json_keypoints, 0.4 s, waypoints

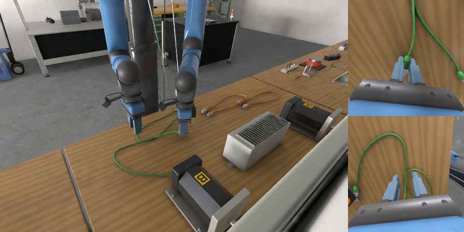R 339 -294 88, 0 0 -100, -100 5 0, 33. L 415 -120 41, 0 -1 -100, -83 55 0, 16. Base. Camera 866 -513 546, -64 49 -59, 59 80 2
{"right": {"points": [339.1, -293.2, 208.5, 365.8, -294.7, 88.5, 312.4, -292.3, 88.5]}, "left": {"points": [415.5, -119.6, 160.8, 400.3, -110.3, 40.8, 430.5, -130.3, 40.9]}, "base": [0.0, 0.0, 0.000]}

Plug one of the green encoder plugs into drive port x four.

{"right": {"points": [435.6, -216.3, 202.3, 462.4, -217.7, 82.3, 409.0, -215.3, 82.3]}, "left": {"points": [412.5, -73.3, 161.6, 407.0, -65.2, 41.6, 418.7, -81.8, 41.7]}, "base": [0.2, 0.0, 0.000]}
